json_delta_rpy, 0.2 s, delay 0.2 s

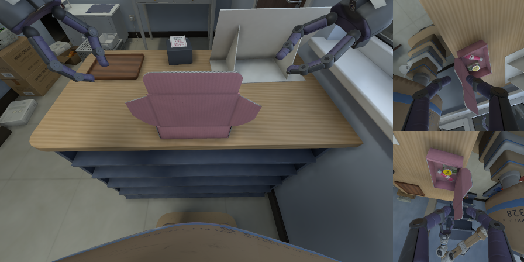R 400 -190 1135, -9 75 -65, -98 -19 -8, 29, tips 0 -23 146, 0 23 146. L 389 209 1125, -3 -42 -91, 92 -37 14, 29, tips 0 23 146, 0 -22 147. Base. Head 0 54. Camera 99 -1 1311, 58 0 -82, 0 -100 0

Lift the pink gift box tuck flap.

{"right": {"position": {"x": -16.2, "y": 27.6, "z": -5.2}, "rotation": {"roll": 3.5, "pitch": 4.4, "yaw": -7.2}}, "left": {"position": {"x": -3.9, "y": -10.4, "z": -15.7}, "rotation": {"roll": -0.5, "pitch": 0.4, "yaw": 0.7}, "grip": 0.24}}
